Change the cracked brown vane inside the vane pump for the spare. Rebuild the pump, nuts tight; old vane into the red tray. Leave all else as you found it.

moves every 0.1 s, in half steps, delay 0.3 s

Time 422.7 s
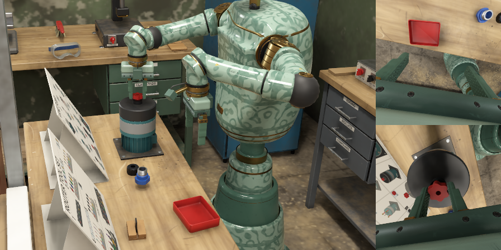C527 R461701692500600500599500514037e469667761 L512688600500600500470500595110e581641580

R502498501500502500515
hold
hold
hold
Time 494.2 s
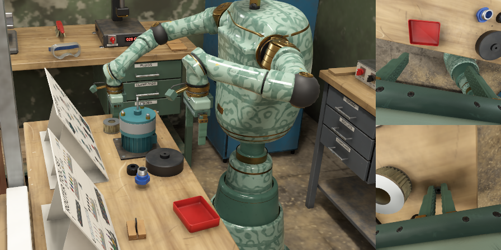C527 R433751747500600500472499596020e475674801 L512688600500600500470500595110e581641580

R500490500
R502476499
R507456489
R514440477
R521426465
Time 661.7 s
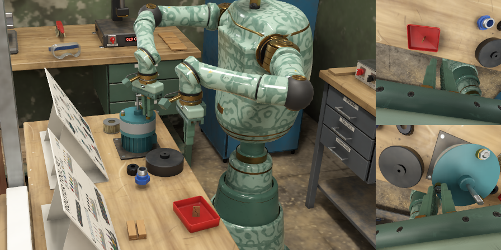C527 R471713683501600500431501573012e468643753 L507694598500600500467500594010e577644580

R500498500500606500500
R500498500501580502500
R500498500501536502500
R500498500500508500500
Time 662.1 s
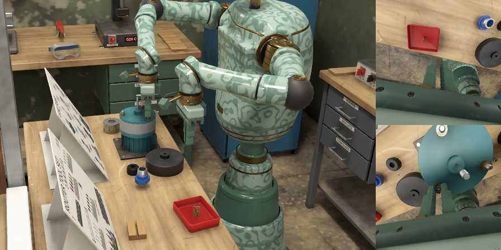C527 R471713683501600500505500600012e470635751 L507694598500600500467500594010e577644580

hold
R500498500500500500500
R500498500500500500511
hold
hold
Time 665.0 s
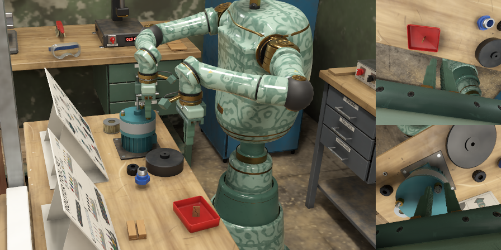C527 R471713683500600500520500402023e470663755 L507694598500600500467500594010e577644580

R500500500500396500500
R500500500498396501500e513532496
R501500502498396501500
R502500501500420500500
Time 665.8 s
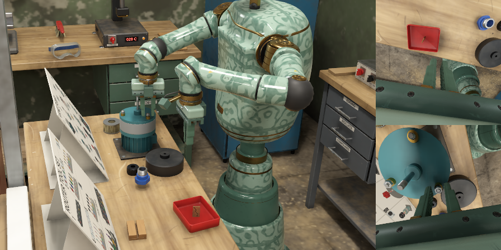C527 R471713683501600500599499517023e474676753 L507694598500600500467500594010e577644580

hold
R500500500500500500500
hold
R500500500500508500500
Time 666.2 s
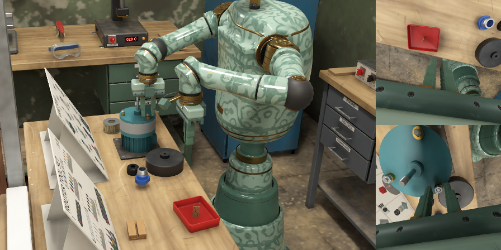C527 R471713683500600500598500521021e474676753 L507694598500600500467500594010e577644580

R500500500500544500500
R500500500500584500500e491482505
R500500500500602500500
R500500500500604500500
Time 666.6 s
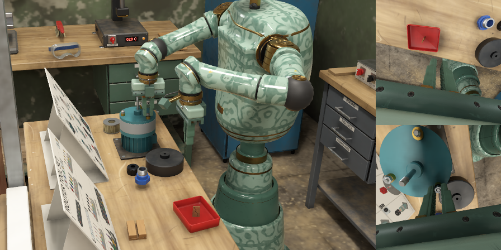C527 R471713683500600500598500519012e474675753 L507694598500600500467500594010e577644580

R500500500500604500500
R500500500500604500500e492476502
R500500500500604500500
R500500500500604500500
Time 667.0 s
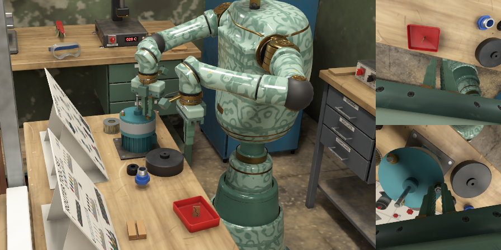C527 R471713683500600500586500450012e472670754 L507694598500600500467500594010e577644580

R500500500500606500500
R500500500502606499500
R500500500502606499500
R500500500500604500500
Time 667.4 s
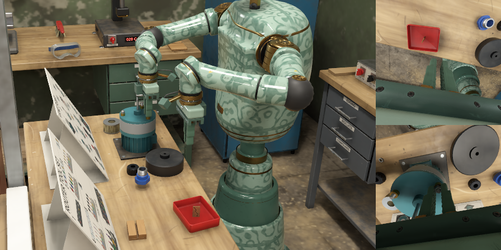C527 R471713683500600500524500403012e470664755 L507694598500600500467500594010e577644580

R500500500500604500500e497478503
R500500500500604500500
R500500500500606500500
R500500500502606499500
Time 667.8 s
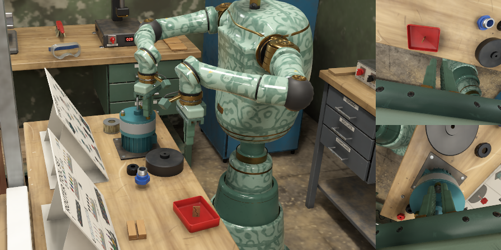C527 R471713683501600500446500416012e468657755 L507694598500600500467500594010e577644580

R500500500502604499500
R500500500501604502500
R500500500501604502500
R500500500500604500500
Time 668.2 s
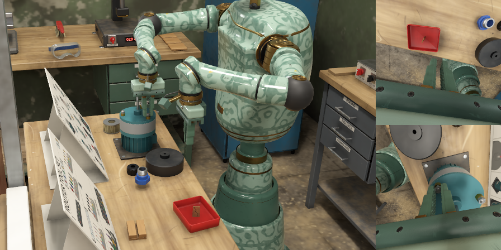C527 R471713683501600500402501481012e468651754 L508694598500600500467500594010e577644580

R500502500500604500500
R500502500502606499500
R500502500502606501500
R500502500501604502500
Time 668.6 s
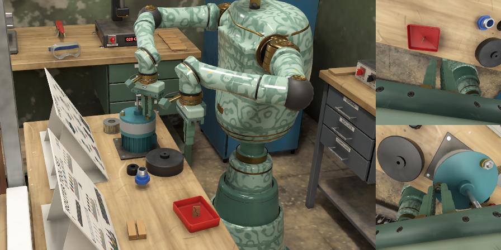C527 R471713683501600500418501557012e468644753 L508694598500600500467500594010e577644580

R500502500501604502500
R500502500500598500500
R500502500500560500500
hold
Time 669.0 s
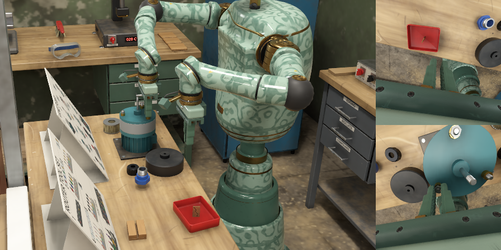C527 R471713683500600500484500599012e469636751 L508694598500600500467500594010e577644580

hold
hold
R500500500500500500511
hold
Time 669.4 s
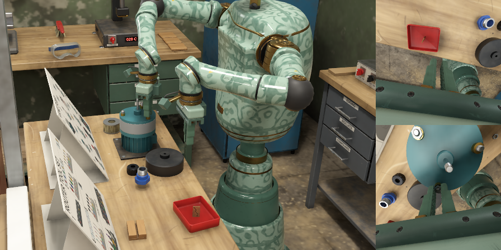C527 R471713682500600500531500595012e471632750 L508694598500600500467500594010e577644580

hold
hold
R501500502500474500500
R501500502500432500500
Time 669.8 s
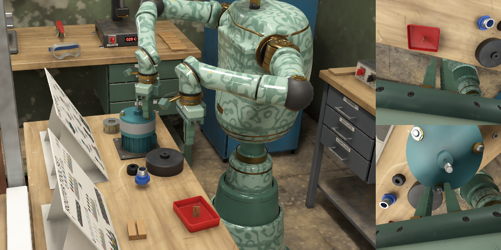C527 R471713682500600500532500595023e471632750 L507694598500600500467500594010e577644580

R500500500500404500500
R502498499500396500500
R502498499500396500500
R502500501500396500500
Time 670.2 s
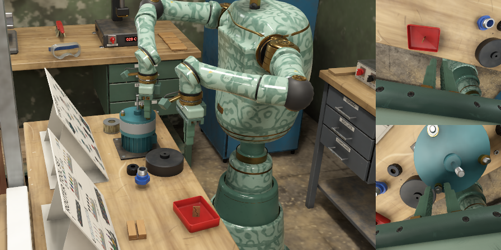C527 R471713683500600500498500600023e470634751 L507694598500600500467500594010e577644580

R501500502500396500500
R500500500500396500500
R500500500500396500500
R500500500500396500500
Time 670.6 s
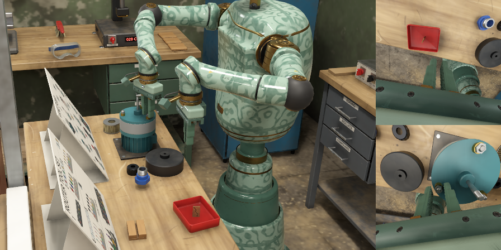C527 R471713683500600500426500568023e468642753 L507694598500600500467500594010e577644580

R501500502500396500500
R501500502500396500500
R500500500500396500500e502536501
R502500499500396500500
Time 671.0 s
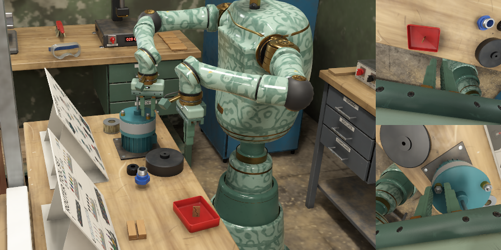C527 R471713683500600500400500494023e468649754 L507694598500600500467500594010e577644580

R502500499500396500500
R500500500500396500500
R501500502500396500500
R501498502498394501500
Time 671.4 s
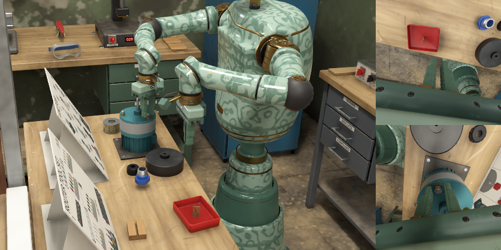C527 R471713683500600501435501424023e468656755 L507694598500600500467500594010e577644580

R502498499498396501500
R502500499500398500500e510534497
R500500500500396500500
R500500500500396500500
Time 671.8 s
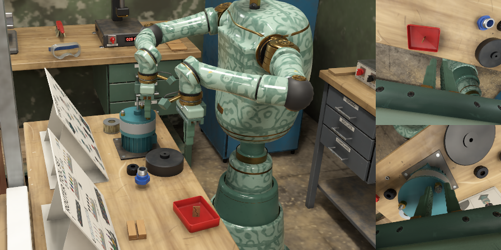C527 R471713683500600500511500401023e469662755 L507694598500600500467500594010e577644580

R502500499500396500500
R502500501500396500500
R501500502500396500500e511532497
R500498500498394501500
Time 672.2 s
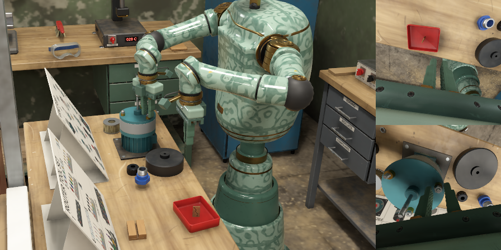C527 R471713683500600500579500438023e471669754 L507694598500600500467500594010e577644580

R500500500500420500500
R500500500500462500500
hold
hold
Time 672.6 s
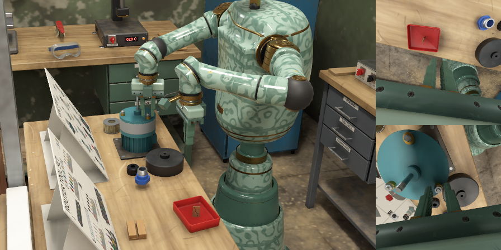C527 R471713683500600500599500512023e474675753 L507694598500600500467500594010e577644580

R502500501500500500477
hold
hold
hold
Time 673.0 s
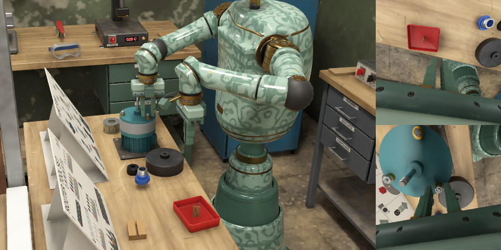C527 R471713683501600500598499521023e474676753 L507694598500600500467500594010e577644580

R501498502500508500500
R501498502500546500500
R501500502501584502500
R501500502501600502500e490476503
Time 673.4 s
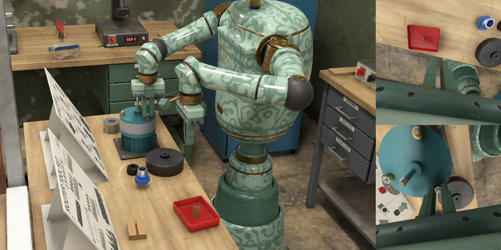C527 R471713683501600500598499520012e474676753 L507694598500600500467500594010e577644580

R501500502502606499500
R502500501500606500500
R502500501500604500500
R502500501502604499500
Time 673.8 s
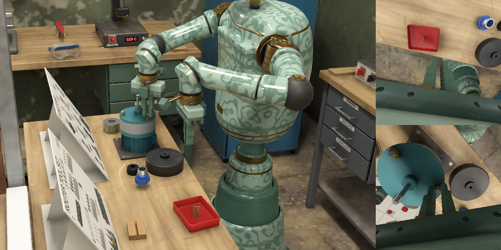C527 R471713683500600500591500459012e473672754 L507694598500600500467500594010e577644580

R502500501501604498500e494476500
R502500501500606500500
R502500501500606500500
R502500501500606500500
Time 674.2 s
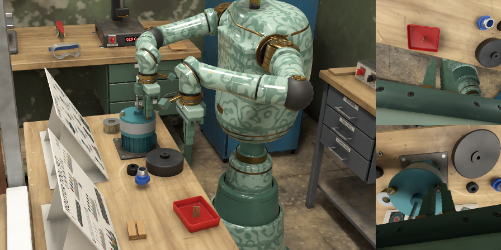C527 R471713683500600500533500406012e470665754 L507694598500600500467500594010e577644580

R502500501502604499500
R502500501502602499500
R502500499500604500500
R502500499500604500500
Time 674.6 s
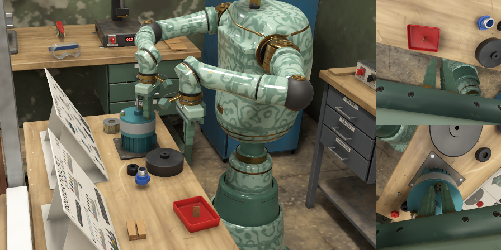C527 R471713683500600500455500411012e469659755 L507694598500600500467500594010e577644580

R502500499500604500500
R502500499500604500500e499478498
R502500499500606500500
R502500499500604500500
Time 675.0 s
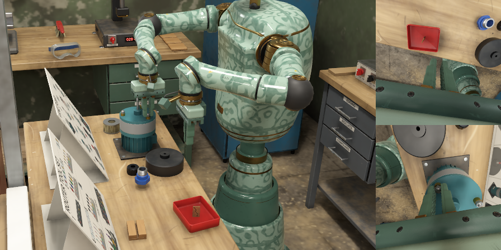C527 R471713683500600500404500470012e468652755 L507694598500600500467500594010e577644580

R502500499500604500500
R502500499500604500500
R502500501500604500500
R502500501500604500500
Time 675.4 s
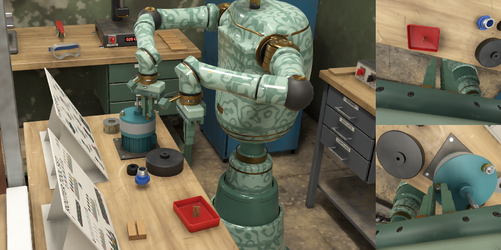C527 R471713683500600500413500549012e468646754 L507694598500600500467500594010e577644580

R502500501502606499500
R502500501502604499500
R501500502500596500500
R501500502501558502500
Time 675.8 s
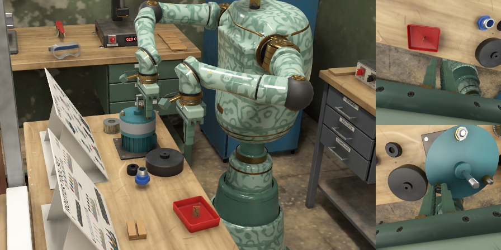C527 R471713683500600500475500597012e469639752 L507694598500600500467500594010e577644580

R501500502501520502500
hold
hold
R501500502502500499511
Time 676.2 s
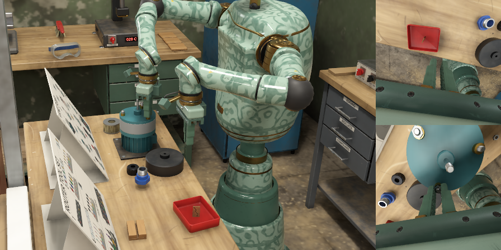C527 R471713682500600500531500595012e470633750 L507694598500600500467500594010e577644580

hold
hold
hold
R502500499498492501500
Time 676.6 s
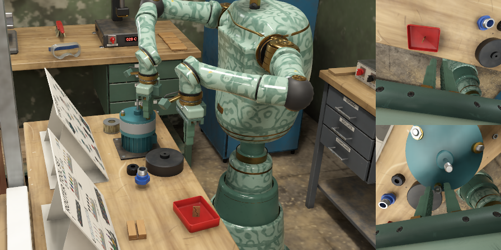C527 R471713683500600500532500595023e470633750 L507694598500600500467500594010e577644580

R502500499498454499500
R501498502499416498500
R500498500500398500500
R500500500500394500500
R500500500500396500500
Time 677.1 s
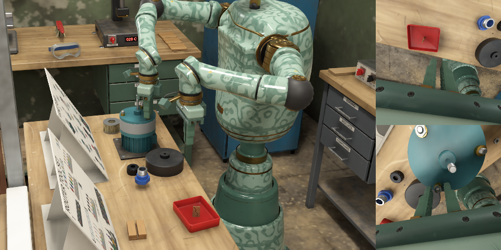C527 R471713683500600500517500599023e470634751 L507694598500600500467500594010e577644580

R500500500500396500500
R502498501500396500500
R502498501500394500500
R502500499500396500500
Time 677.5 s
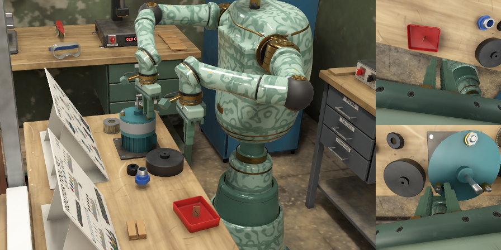C527 R471713683500600500442500581023e468642753 L507694598500600500467500594010e577644580

R500500500499396498500
R500500500500394500500
R500500500498396501500
R502500499498394501500
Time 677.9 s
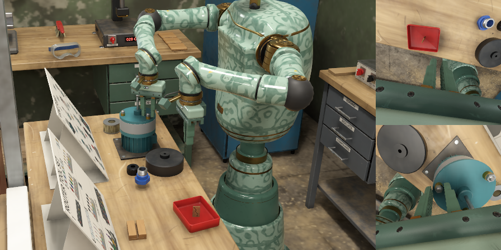C527 R471713683500600500401500514023e468648754 L507694598500600500467500594010e577644580

R501500502500396500500
R501500502500396500500
R500500500500396500500e506536498
R502500499500396500500
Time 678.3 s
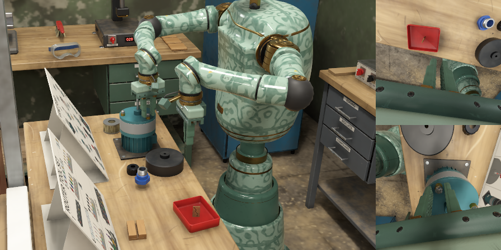C527 R471713683501600500421500438023e468655755 L507694598500600500467500594010e577644580

R502500501500396500500
R501498502498396501500
R500498500498396501500
R500500500500396500500
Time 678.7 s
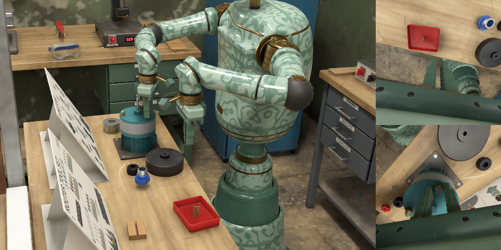C527 R471714683501600501490501400023e469662755 L507694598500600500467500594010e577644580

R502500499500396500500
R502500499498396501500e511534495
R500500500498394501500
R501500502500396500500
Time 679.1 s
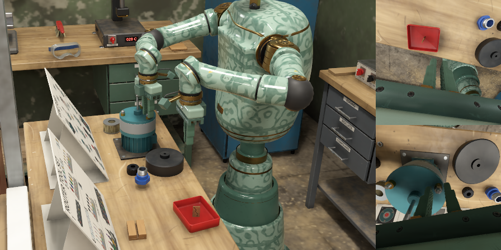C527 R471714683501600500565500424023e471668754 L507694598500600500467500594010e577644580

R501498502501404502500
R502500499501440502500
R502500499500480500500
hold
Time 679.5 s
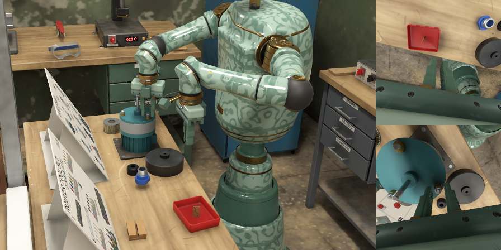C527 R471714683501600500600499494023e473674753 L507694598500600500467500594010e577644580

hold
R501500502500500500477
hold
R500498500
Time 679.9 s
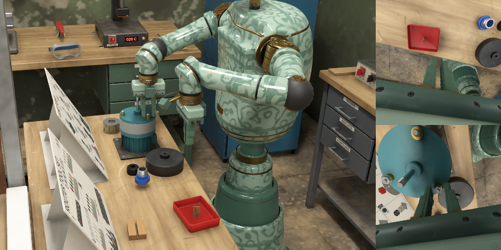C527 R471714683500600500598500521023e474676753 L507694598500600500467500594010e577644580

hold
R504498499500508500500
R504498499500544500500e498494501
R504498499500582500500
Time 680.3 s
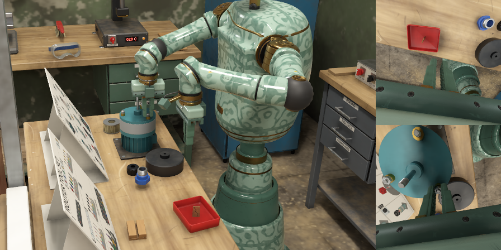C527 R471714683500600500598500521012e474676753 L507694598500600500467500594010e577644580

R502498499500600500500
R502498499500602500500
R502498499500602500500
R502498499500602500500e493476504
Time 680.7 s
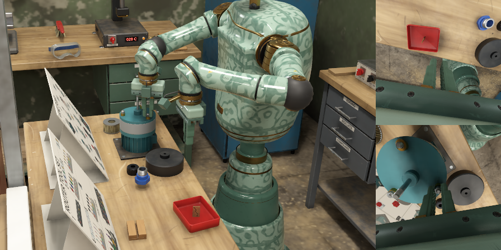C527 R471714683500600500598500479012e473674753 L507694598500600500467500594010e577644580

R502498499500602500500
R502498499500602500500
R502498499500602500500
R502498501500602500500
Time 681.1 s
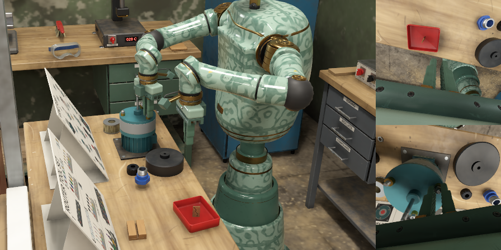C527 R471714683500600500554500416012e471668754 L507694598500600500467500594010e577644580

R502498501502602499500
R502498501502600499500
R502498501500602500500e496478499
R502498501500602500500
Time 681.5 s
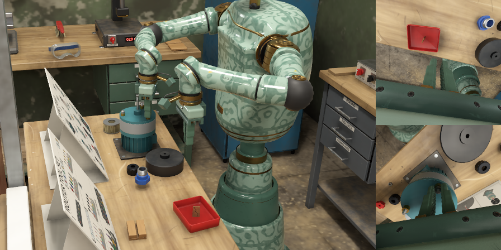C527 R471714683500600500479500402012e469661755 L507694598500600500467500594010e577644580

R502498501500602500500
R502498501502600499500
R502498501502600499500
R502498501500602500500
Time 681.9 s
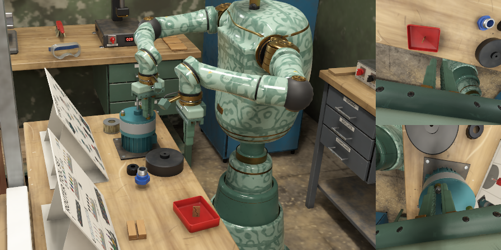C527 R471714683500600500416500446012e468656755 L507694598500600500467500594010e577644580

R503498503500602500500
R503498503500600500500
R503498503502600499500
R503498503502600499500
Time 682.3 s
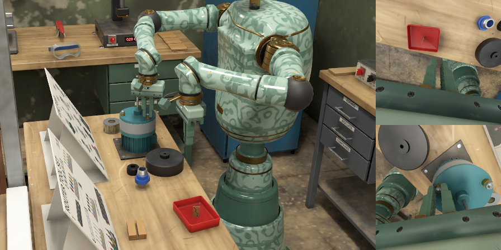C527 R471714683500600500402500521012e468649754 L507694598500600500467500594010e577644580

R503498503500602500500
R502498501500602500500
R502498501502600499500
R502498501502594499500
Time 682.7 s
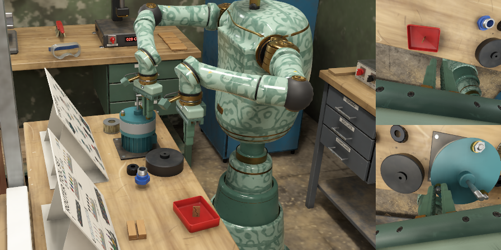C527 R471714683500600500445500583012e468642753 L507694598500600500467500594010e577644580

R502498501500560500500
R502498501500522500500
R502498501500506500500
hold
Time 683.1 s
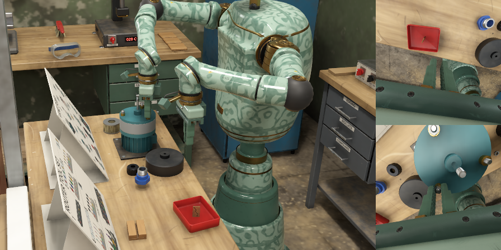C527 R471714683500600500512500599013e470635751 L507694598500600500467500594010e577644580

hold
R501498502500500500510
hold
hold
hold
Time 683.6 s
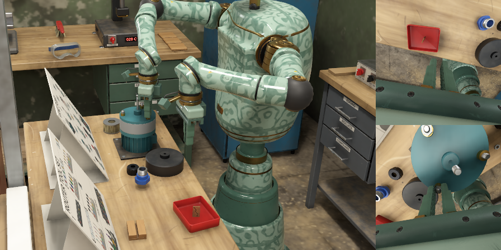C527 R471714683500600500516500599013e470634750 L507694598500600500467500594010e577644580

R500496500
R502486499
R502476501
R502472514500494500500
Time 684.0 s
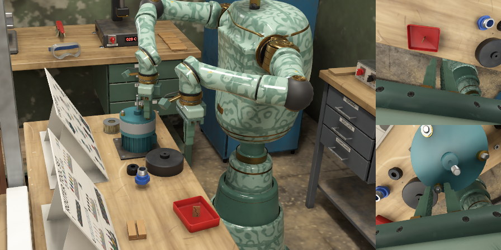C527 R471713683500600500516500599023e470634751 L507694598500600500467500594010e577644580

R501474531500484500500
R501482558500470500500
R502490583500458500500
R502502598500452500500e487514596
